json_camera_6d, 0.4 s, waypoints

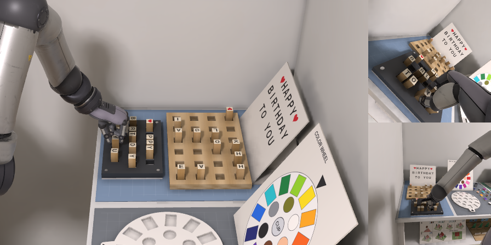R -158 38 1418, -2 80 60, 100 -1 5, 5, tips 13 27 105, 13 51 106, 6 37 56, -8 35 49. Base. Camera 927, 4 -80 -60
{"arm": {"position": [-0.158, 0.038, 1.418], "rotation": [-0.047, -0.601, 0.798, 0.999, -0.014, 0.049], "gripper": 0.005, "thumb": [0.013, 0.027, 0.105], "index": [0.013, 0.051, 0.106], "middle": [0.006, 0.037, 0.056], "ring": [-0.008, 0.035, 0.049]}, "base": [0.000, 0.000, 0.000]}

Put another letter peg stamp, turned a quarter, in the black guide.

{"arm": {"position": [-0.159, 0.044, 1.423], "rotation": [-0.047, -0.601, 0.798, 0.999, -0.015, 0.048], "gripper": 0.000, "thumb": [0.014, 0.034, 0.103], "index": [0.014, 0.045, 0.104], "middle": [0.005, 0.037, 0.056], "ring": [-0.008, 0.035, 0.049]}, "base": [0.000, 0.000, 0.001]}
